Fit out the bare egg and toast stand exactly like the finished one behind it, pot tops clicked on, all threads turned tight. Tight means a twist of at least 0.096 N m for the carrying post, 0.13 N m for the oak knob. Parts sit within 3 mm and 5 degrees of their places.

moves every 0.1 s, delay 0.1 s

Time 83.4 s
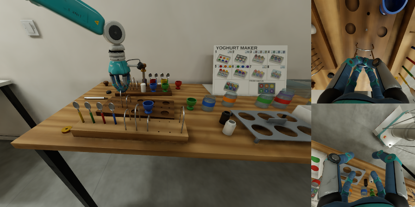C529 R600524266499600501409499541059t500464623i536500623m500536623r464500623e632446206 L464548362500600502567501426000t500504622i506500623m500495623r495500623e410462323 E524530

hold
L500498499
hold
L500499499
L500500498
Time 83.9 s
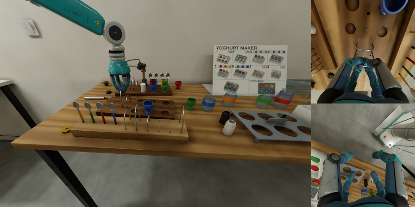C529 R600524266499600501409499541059t500464623i536500623m500536623r464500623e632446206 L464548362500600502567501426000t500504622i506500623m500495623r495500623e410462323 E524530

L500502498
L500502499
L500501500t500479484i470500473m500530473r531500473
Lt500491493i484500487m500516487r517500487
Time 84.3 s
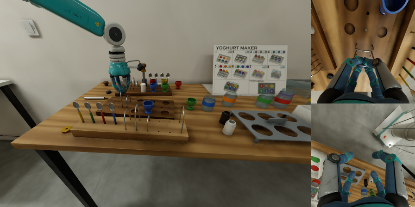C529 R600524266499600501409499541059t500464623i536500623m500536623r464500623e632446206 L464549362500600502567501426000t500504622i506500623m500495623r495500623e411462323 E524530

L500499499500501499500t500506499i503500497m500497497r497500497
Lt500511500i510500500m500489500r490500500
Lt500510501
hold
